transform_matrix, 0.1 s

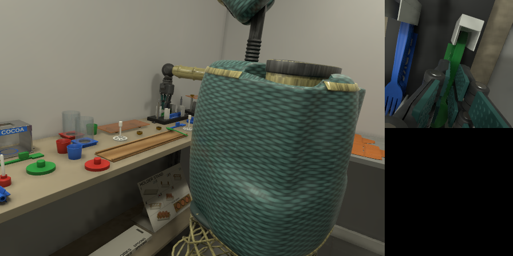R 885 -265 79, -2 4 -100, 96 29 0, 10. Base. Camera -468 664 404, 73 -63 -26, -63 -77 10
matrix: -0.294 0.956 -0.016 0.885 0.955 0.294 0.041 -0.265 0.044 -0.004 -0.999 0.079; gripper: 0.010
base: 0.000 0.000 0.000

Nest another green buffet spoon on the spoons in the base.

matrix: -0.294 0.956 0.017 0.884 0.954 0.294 -0.057 -0.262 -0.060 -0.001 -0.998 0.061; gripper: 0.007
